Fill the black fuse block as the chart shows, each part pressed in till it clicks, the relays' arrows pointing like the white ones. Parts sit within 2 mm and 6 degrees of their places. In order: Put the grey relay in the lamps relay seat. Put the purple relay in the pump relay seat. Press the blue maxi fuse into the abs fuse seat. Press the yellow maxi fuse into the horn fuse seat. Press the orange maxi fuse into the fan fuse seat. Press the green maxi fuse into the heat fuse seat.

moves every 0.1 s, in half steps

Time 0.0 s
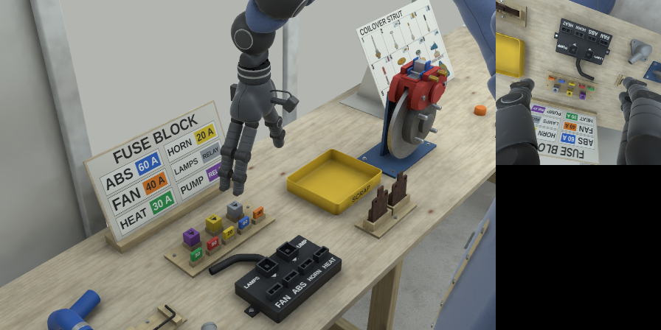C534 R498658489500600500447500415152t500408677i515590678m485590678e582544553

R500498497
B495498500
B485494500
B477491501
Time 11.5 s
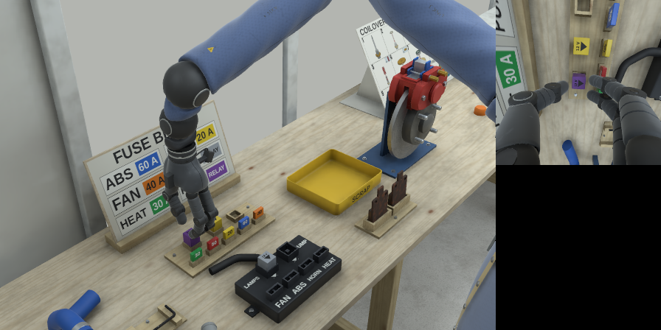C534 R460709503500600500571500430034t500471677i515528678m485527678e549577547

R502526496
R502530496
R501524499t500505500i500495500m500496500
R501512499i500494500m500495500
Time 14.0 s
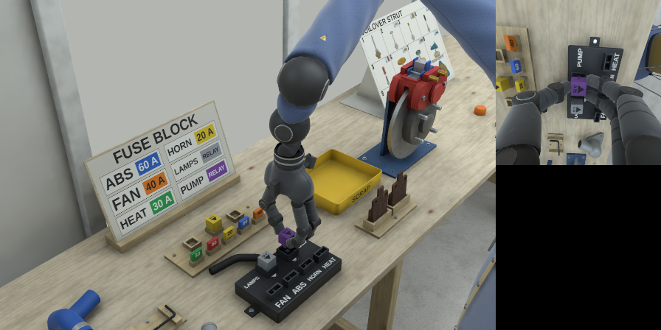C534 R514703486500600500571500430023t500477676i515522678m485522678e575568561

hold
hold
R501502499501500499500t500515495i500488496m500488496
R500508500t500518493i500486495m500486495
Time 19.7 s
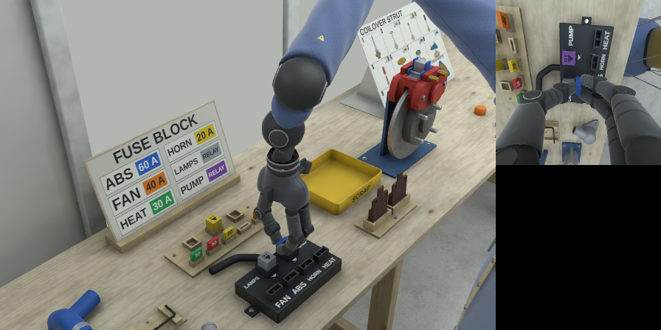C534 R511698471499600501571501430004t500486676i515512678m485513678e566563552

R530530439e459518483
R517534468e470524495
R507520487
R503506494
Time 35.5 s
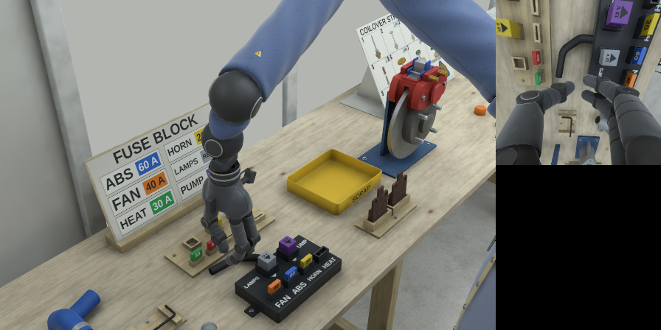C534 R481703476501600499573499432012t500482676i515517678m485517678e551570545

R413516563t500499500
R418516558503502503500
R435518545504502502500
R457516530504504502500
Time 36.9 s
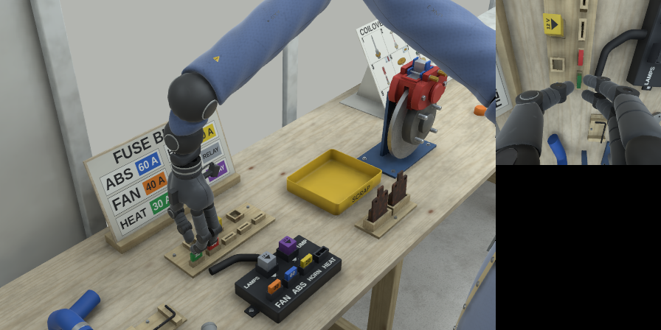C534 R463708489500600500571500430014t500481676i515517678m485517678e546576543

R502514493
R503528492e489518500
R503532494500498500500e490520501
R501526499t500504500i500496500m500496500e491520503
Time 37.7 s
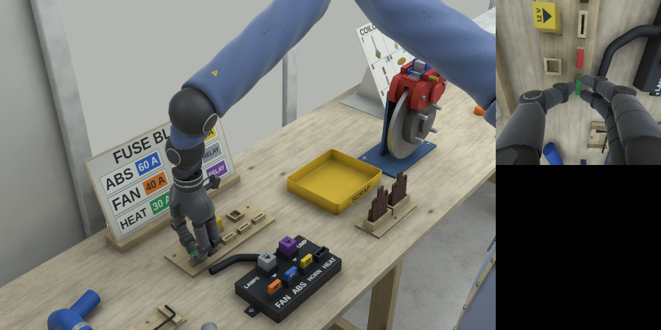C534 R464716489500600500572500430006t500485677i515514678m485513679e543579543

Rt500506497i500495498m500495498
R501494499t500511495i500491496m500491496
R503472497t500513494i500490496m500490496
R510448496i500489496m500489496
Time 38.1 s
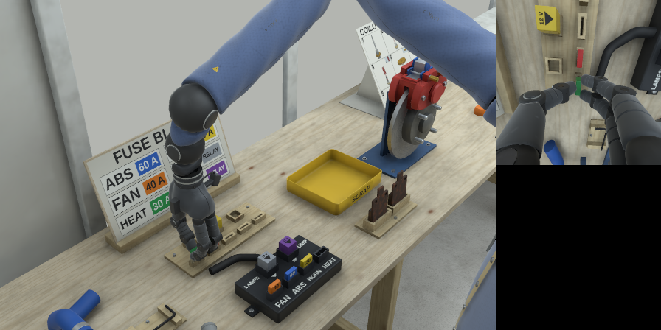C534 R464712488500600500572500430004t500486676i515513678m485512678e544578543

R540438496
R572442495t500512495
R592452493i500490496e561464533
R599462492e561470533
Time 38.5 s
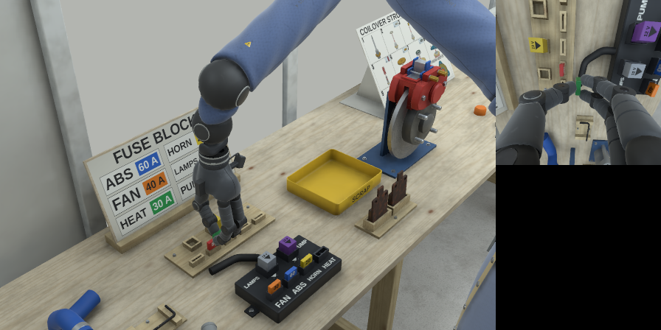C534 R480701487499600500572501430004t500486676i515512678m485512678e555570548

R604472490e560478534
R604478490e558484536
R604482490e558488533
R606486490e558492533
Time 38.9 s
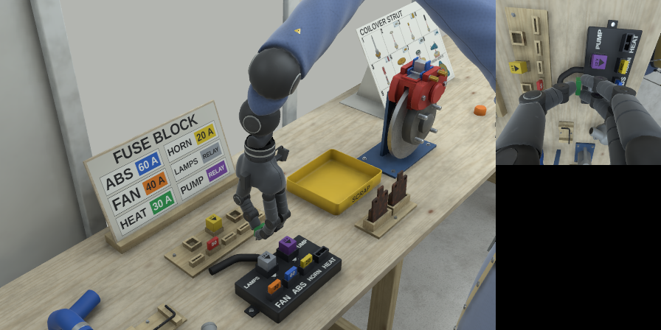C534 R502697485499600501572501430004t500486676i515512678m485512678e569565555

R606492490e556496533
R606498490e554498531
R602510492e547506530
R594520491e536514529
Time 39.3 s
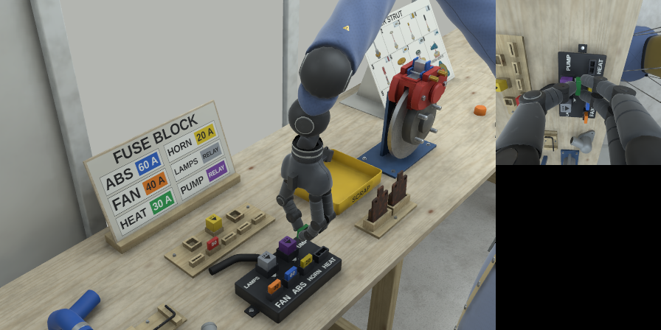C534 R522697484499600500572501430004t500486676i515512678m485512678e581564561

R568530494e516522523
R537532495e500524514
R514522495
R504506496
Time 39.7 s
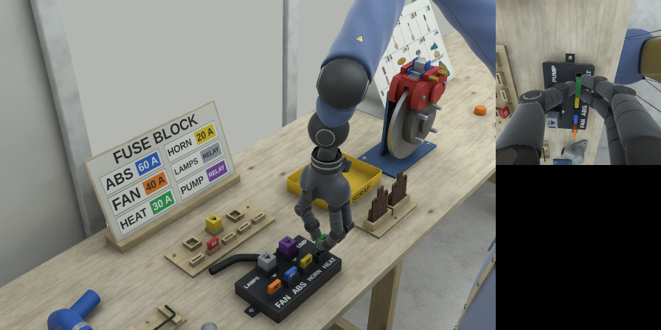C534 R531703483499600500572500430004t500486676i515512678m485512678e582567564

hold
hold
hold
R501502499497506497500t500516493i500487495m500487494
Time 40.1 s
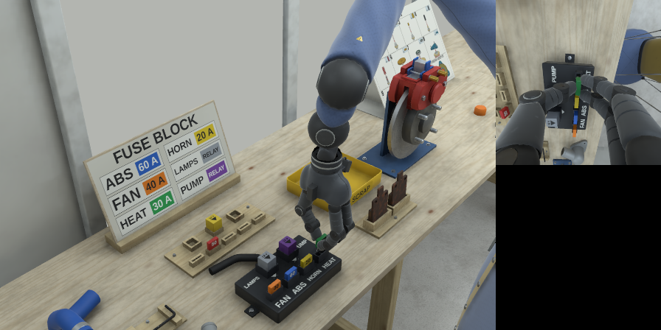C534 R532703483500600500571500430004t500486676i515512678m485512678e582567564

R500508500496512496500t500526486i500479490m500478489
R499516499496508496500t500534480i500473486m500472485
R500518497499502499500i500472486
R500516497m500472485
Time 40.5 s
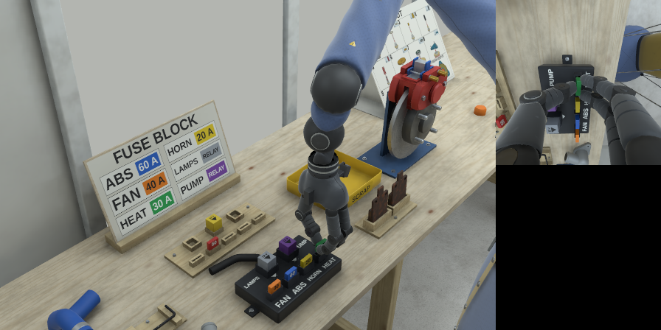C534 R532707483502600497568497427002t500487675i515512678m485512678e581571566

R500514497
R500520497
R499526499
R500528500
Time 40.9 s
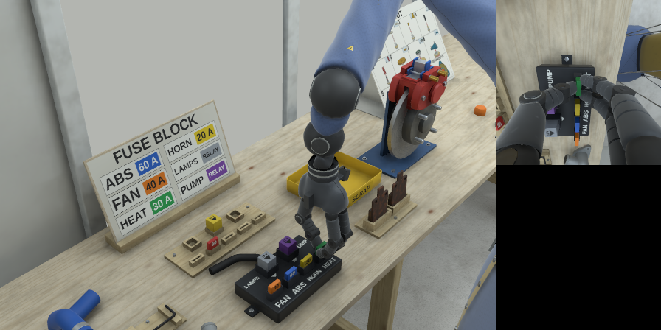C534 R532709483502600498568497427002t500488675i515511677m485513677e579573566

R501534499e487526507
R501528499e490518504
hold
hold
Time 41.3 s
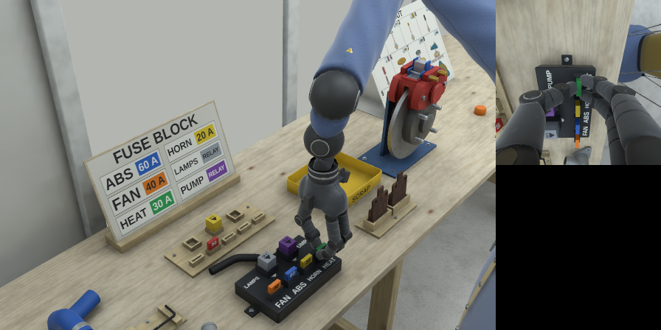C534 R532710483502600497568497427001t500488675i515512677m485513677e579573566

R501512499t500517492i500486494m500485494
R501500499t500499500i500499500m500499500
R503496497t500498500i500501500m500501500
R502492496t500498500i500502500m500502500
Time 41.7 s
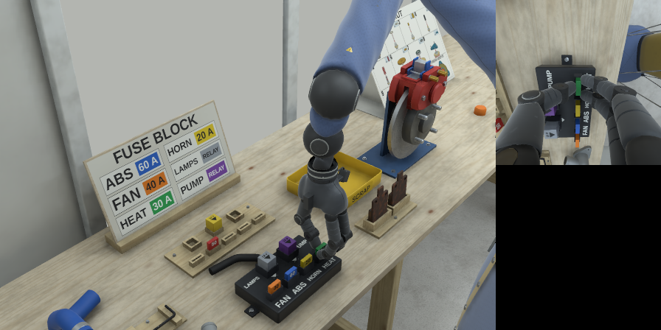C534 R532710483502600497568496427006t500485675i515513678m485514678e579573566

R500472497
R493452496t500501499i500500499m500500499e524470496
R469440491t500491500i500509500m500508500e513462485
R440438485t500481501i500519500m500518500e492464474
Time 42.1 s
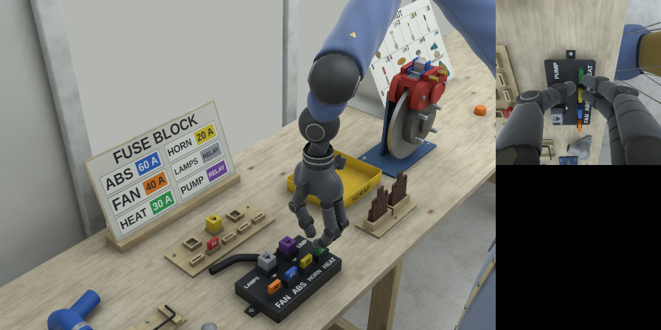C534 R527700482502600498568497427014t500481675i515517677m485518677e582567564

R421446484t500475502i500525501m500524501e474472470
R411454482t500481501e464480468
R409462482e459486465
R409464482i500505500m500505500e457486463
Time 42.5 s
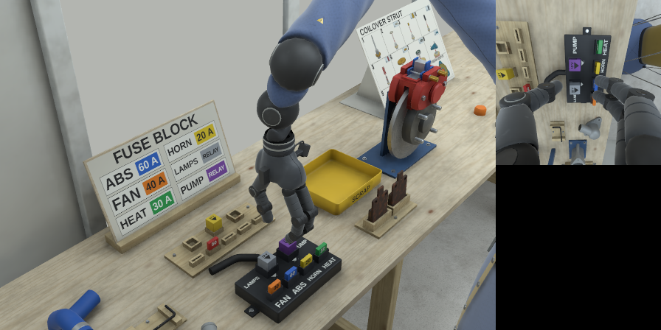C534 R510691480503600498568496427056t500460676i515538678m485538678e574561556

R411464482t500498500e457488463
R417464482e461490465
R438468487e474490472
R463472490
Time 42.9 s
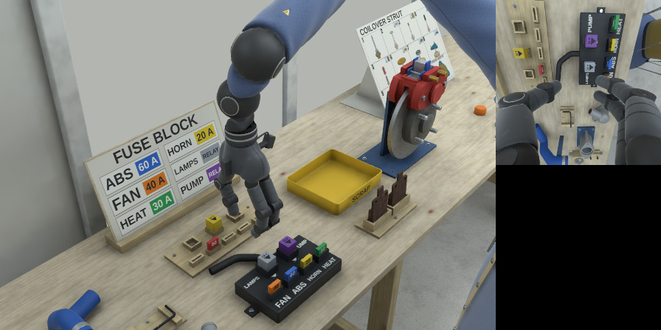C534 R492684477503600498568496427059t500458676i515540678m485540678e566558547

R483482494
hold
hold
hold
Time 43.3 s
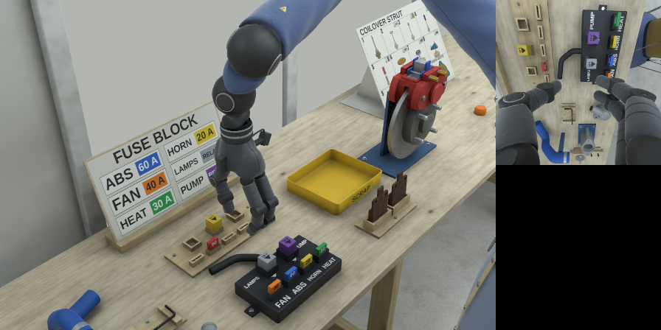C534 R490682477502600498568497427060t500458676i515540678m485540678e565557546

hold
hold
hold
hold
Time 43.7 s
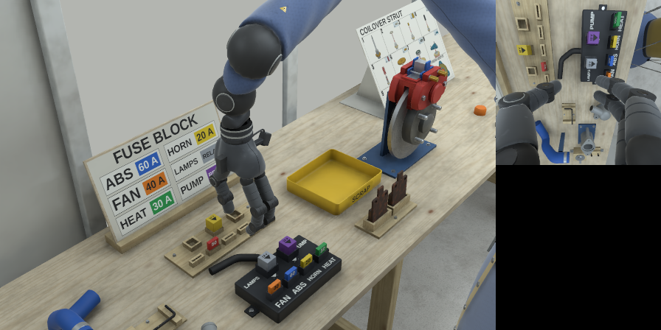C534 R490682477502600498568497427060t500458676i515540678m485540678e565557546

hold
hold
hold
hold
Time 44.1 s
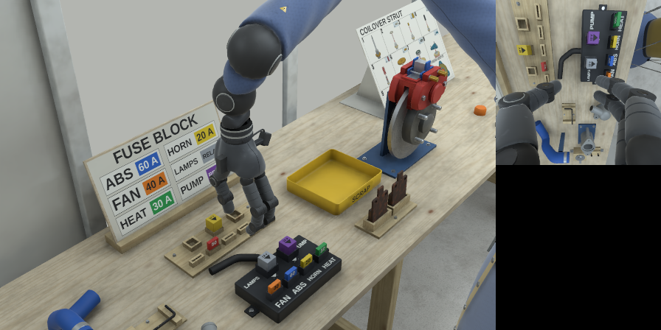C534 R490682477502600498568497427060t500458676i515540678m485540678e565557546

done
